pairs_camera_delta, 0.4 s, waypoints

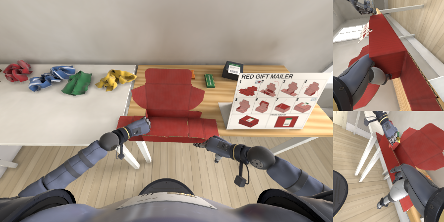R 183 195 588, -17 49 85, -78 -59 19, 73, tips 15 -13 123, 15 106 123, 6 44 74, -10 40 66, -21 39 60. L -112 57 677, 6 -40 92, -100 2 7, 0, tips 11 -41 124, 17 -51 125, 6 -45 63, -10 -43 56, -22 -42 51. Base. Head 0 55. Camera 1431, 0 -58 -82

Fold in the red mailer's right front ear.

R: position x=+32 y=-1 z=+22 rotation rx=+1.5 ry=-2.1 rz=-3.5 grip=-1 thumb thumb_x=+0 thumb_y=+1 thumb_z=+1 index index_x=+0 index_y=+0 index_z=+0 middle middle_x=+0 middle_y=+0 middle_z=+0 ring ring_x=+0 ring_y=+0 ring_z=+0 little little_x=+0 little_y=+0 little_z=+0 | L: position x=+0 y=+5 z=+7 rotation rx=-0.2 ry=-0.3 rz=+0.3 thumb thumb_x=+10 thumb_y=-39 thumb_z=-23 index index_x=+9 index_y=+39 index_z=-26 middle middle_x=+0 middle_y=+0 middle_z=+0 ring ring_x=+0 ring_y=+1 ring_z=+0 little little_x=+1 little_y=+1 little_z=+0 | base forward=+0 left=+0 turn_left=+0.0 | head pan=-0.1 tilt=+0.0
